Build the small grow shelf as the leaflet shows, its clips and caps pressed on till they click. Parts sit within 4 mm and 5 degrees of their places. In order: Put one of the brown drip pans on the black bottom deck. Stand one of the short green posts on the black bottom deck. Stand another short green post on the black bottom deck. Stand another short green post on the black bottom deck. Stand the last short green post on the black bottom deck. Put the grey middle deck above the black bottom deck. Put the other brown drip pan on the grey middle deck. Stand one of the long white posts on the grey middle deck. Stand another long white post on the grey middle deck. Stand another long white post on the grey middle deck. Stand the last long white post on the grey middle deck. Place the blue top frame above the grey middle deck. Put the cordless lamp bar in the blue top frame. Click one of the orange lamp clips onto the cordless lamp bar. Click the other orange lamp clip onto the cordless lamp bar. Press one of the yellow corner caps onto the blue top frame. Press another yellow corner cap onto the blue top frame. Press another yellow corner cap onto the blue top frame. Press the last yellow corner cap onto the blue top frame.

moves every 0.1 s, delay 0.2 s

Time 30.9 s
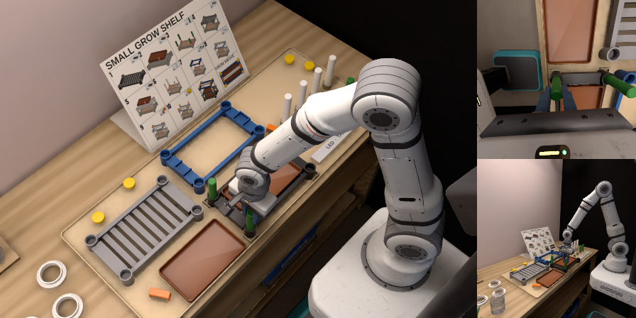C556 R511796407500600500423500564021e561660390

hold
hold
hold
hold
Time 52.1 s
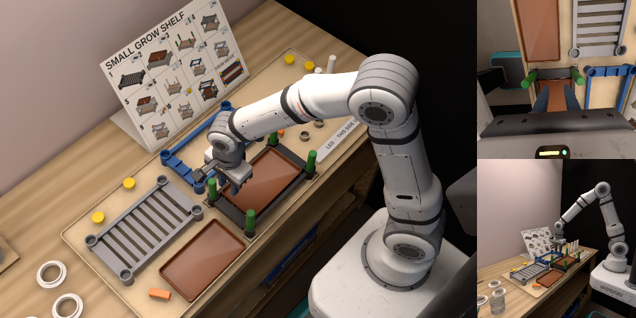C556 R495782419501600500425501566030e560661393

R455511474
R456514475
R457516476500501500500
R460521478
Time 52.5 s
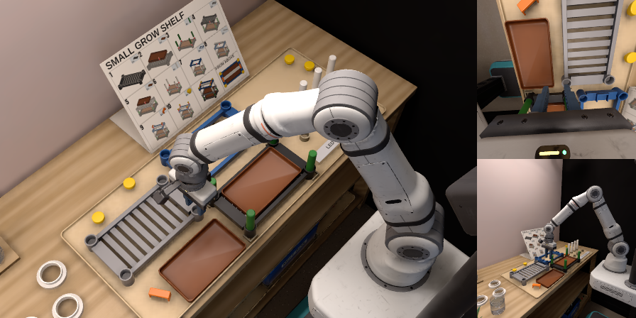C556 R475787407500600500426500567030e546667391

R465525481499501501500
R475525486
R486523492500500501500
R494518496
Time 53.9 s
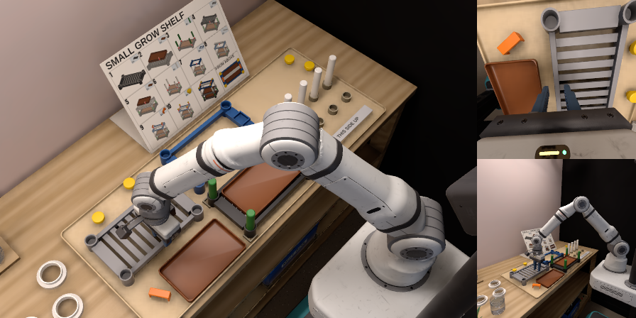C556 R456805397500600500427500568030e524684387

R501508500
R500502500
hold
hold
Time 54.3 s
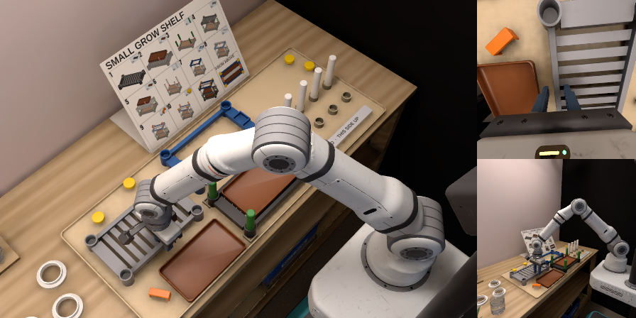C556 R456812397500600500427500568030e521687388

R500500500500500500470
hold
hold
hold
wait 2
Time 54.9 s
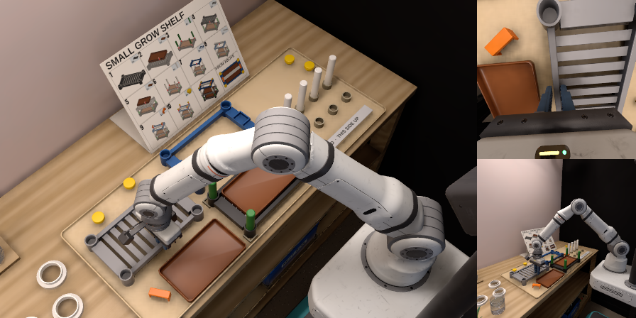C556 R456812397500600500427500568012e521687388

R500495500
R500488500
R500476500
R501465500
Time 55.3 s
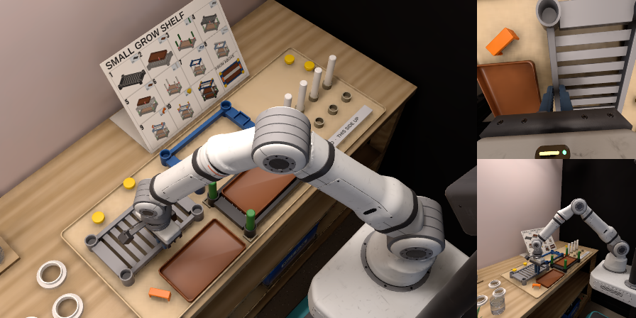C556 R456810397501600500427501568011e522687388

R503457501
R505451503
R509449504
R513450506
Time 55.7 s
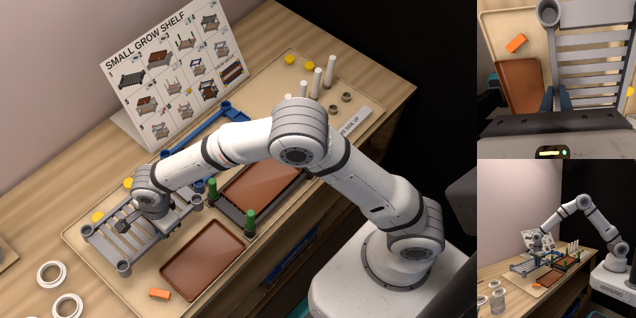C556 R457795397500600500427500568011e528680387

R519456509
R526463512
R534471514
R540478516
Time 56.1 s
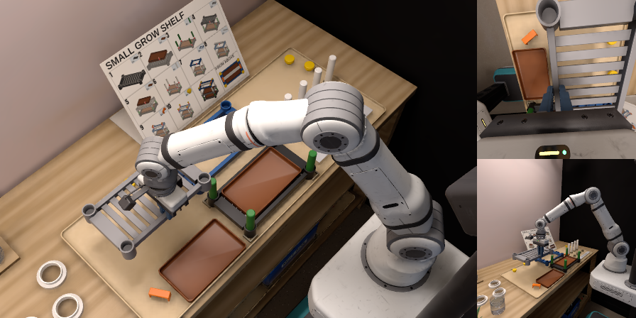C556 R463774400500600500427500568011e541670387

R544487519
R547494521
R548499521
R549502521
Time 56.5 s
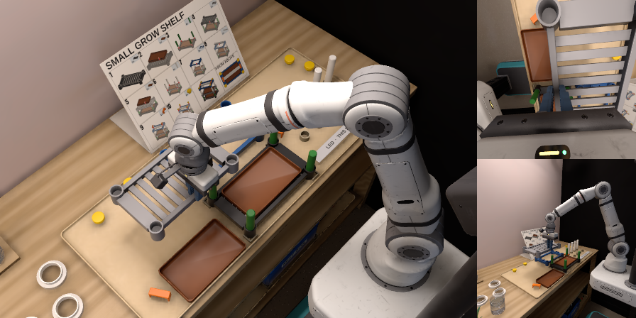C556 R481767408500600499427500568011e557661388

R549505521
R548507521
R548510520
R548512520
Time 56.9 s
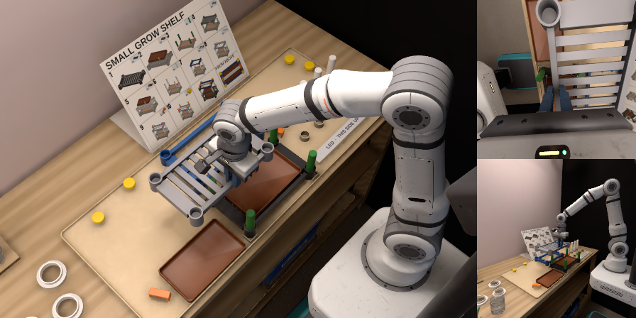C556 R503768417500600499427500568011e572657388

R546514520
R544517520
R536518516
R522515510
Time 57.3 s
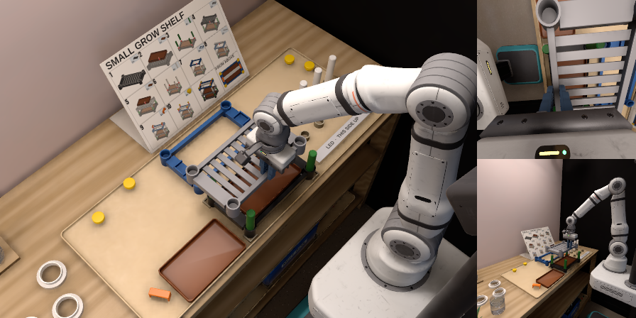C556 R524774425500600499427500568011e582654387

R510511505
R504508502
R501504501
R500501500
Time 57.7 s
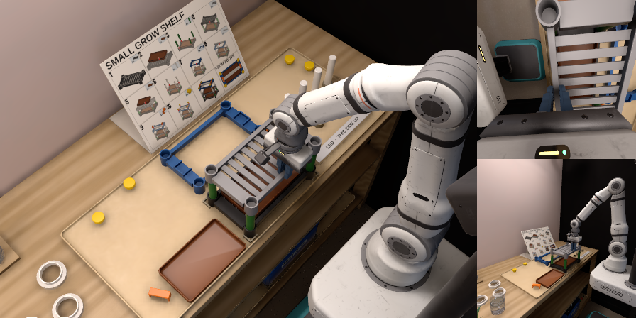C556 R532780429500600499427500568011e583654389

hold
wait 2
R500500500
R500503500
R499505500
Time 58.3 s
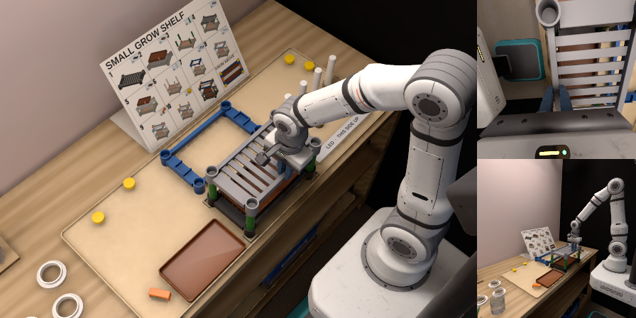C556 R532781429500600500427500568011e582655390

R499505500
R500504500
R501504500
R500504500
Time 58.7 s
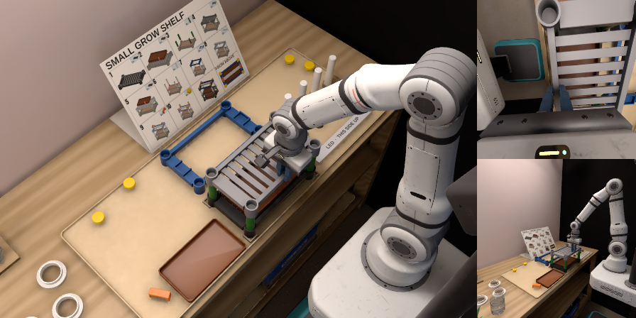C556 R532783429500600500427500568011e581655391

R500504500
R500504500
R500504500
R500505500
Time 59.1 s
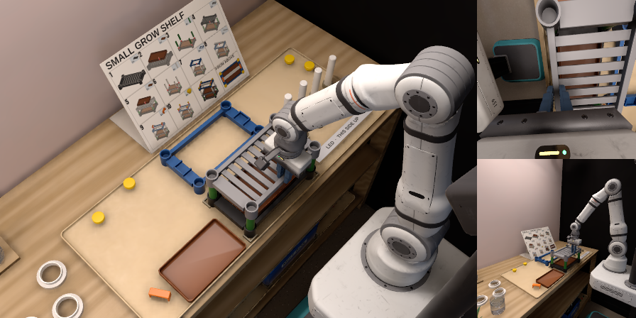C556 R532786429500600500427500568011e579655392

R500505500
R500503500
hold
R500499500500500500514
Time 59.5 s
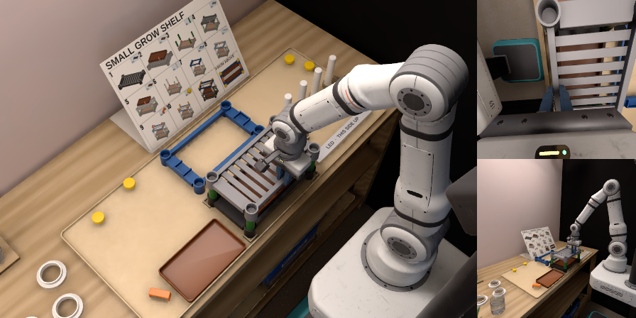C556 R532788429500600500427500568011e577656393

R500499500
hold
hold
hold
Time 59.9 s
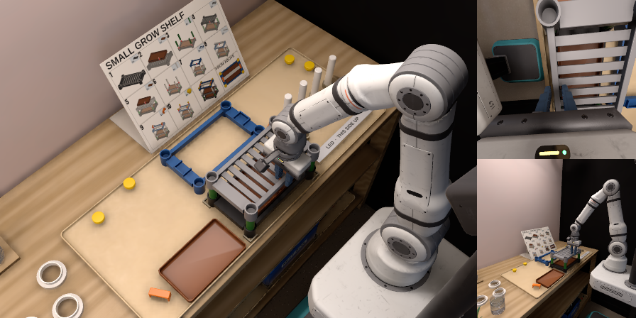C556 R532788429500600500427500568025e577656394

hold
R500492500
R499484499
R496483497
R490486495
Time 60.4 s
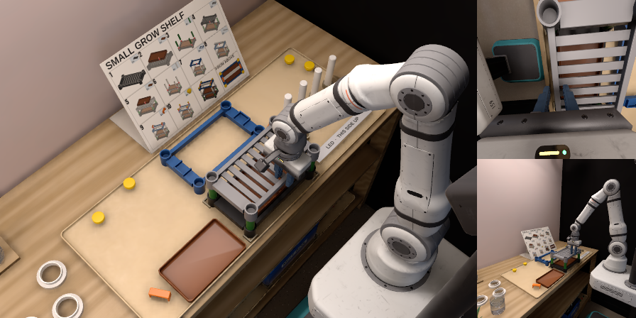C556 R532787429500600500427500568025e578656393

R477488489
R466489482
R458492478
R455496477
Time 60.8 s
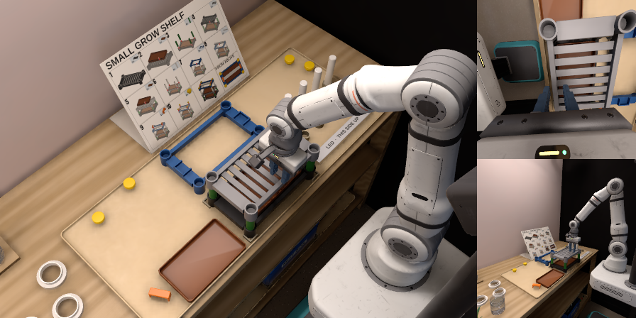C556 R527780427500600500427500568025e580655389

R454499476
R455500476
R455503476
R455506476
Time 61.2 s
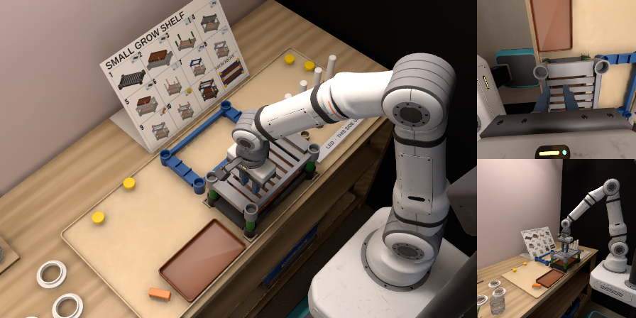C556 R508778417501600500427500568025e571657389

R455509477
R458513478
R462520481
R468527483
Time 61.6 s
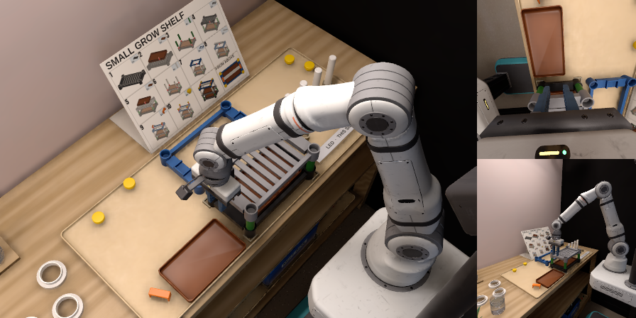C556 R488780406501600500427500568025e557662388

R475534487
R482538491
R489538495
R495534497
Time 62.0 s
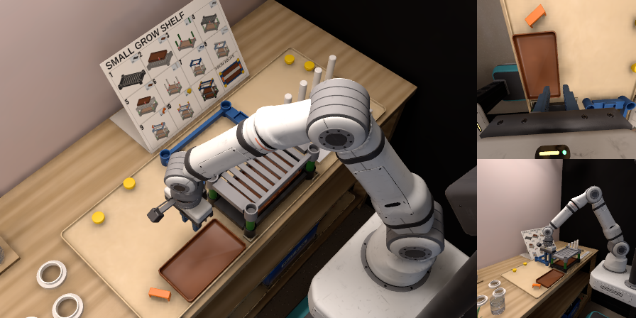C556 R474791399501600500427501568025e541670387

R498526499
R500518500
R500509500
hold
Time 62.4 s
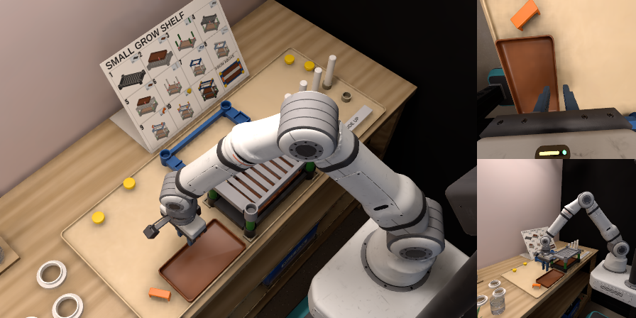C556 R471806397501600500427500568025e531678388

hold
hold
hold
R500507500
R500513500500501500500
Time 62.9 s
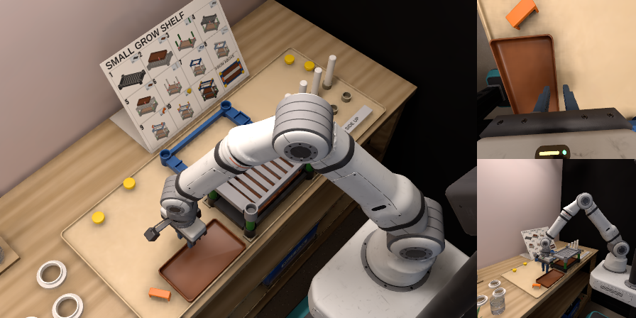C556 R471808397500600500427500568025e530679388

R500514500
R500511500
R501506500
hold
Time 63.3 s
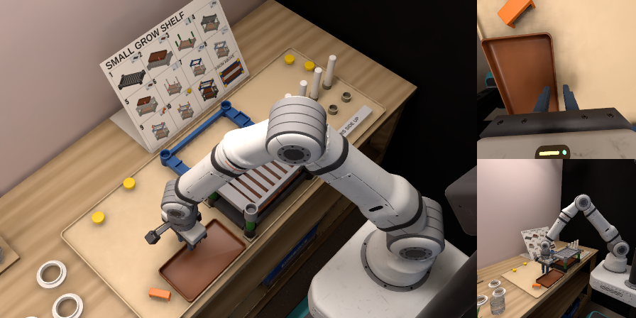C556 R471813397500600500427500569025e528681388

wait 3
R500500500500500500494
hold
hold
R500500500500500500494
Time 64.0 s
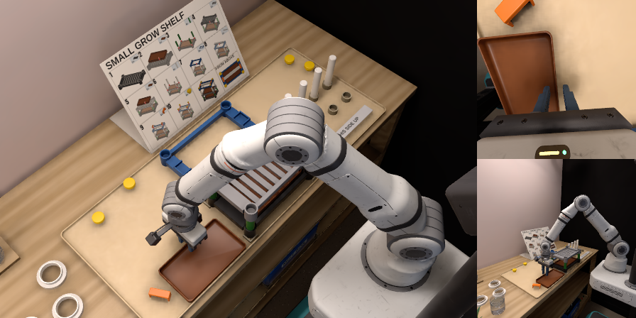C556 R471814397500600500427500569025e527682388

hold
R500500500500500500495
hold
R500499500500500500497
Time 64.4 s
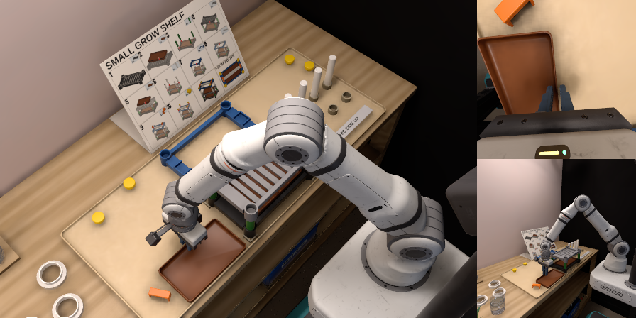C556 R471815397500600500427500569014e527682388

hold
R500500500500500500497
R500496500
R500488500
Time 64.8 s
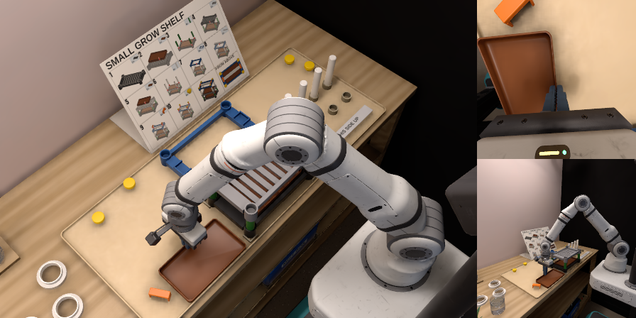C556 R471814398500600500427500569003e527682388

R501478500500500500504
R501468500
R500459500
R500453500
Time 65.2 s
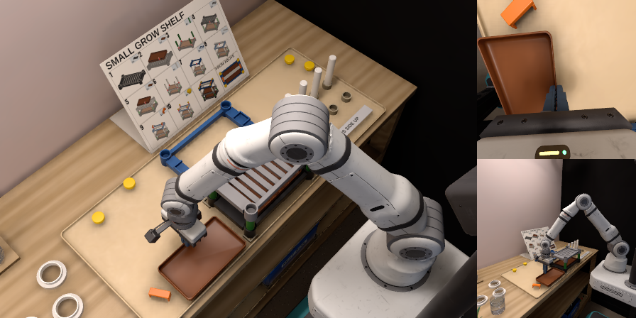C556 R471810398500600500427500569002e529679388

R500450500
R500449500
R501457501
R503470504
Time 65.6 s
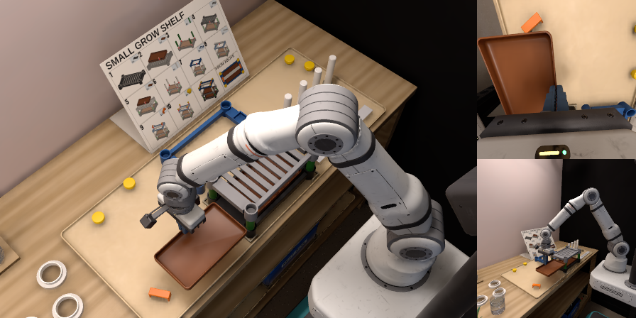C556 R471790398500600500427500569002e541670386

R509482512
R516487523
R523489532
R528492538
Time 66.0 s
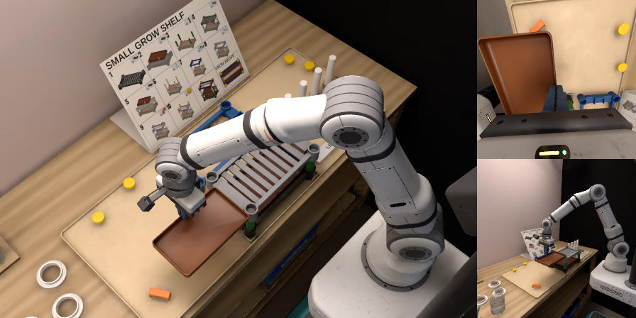C556 R472776400500600500427500569002e549665386

R530495541
R530497541
R530499541
R530500541
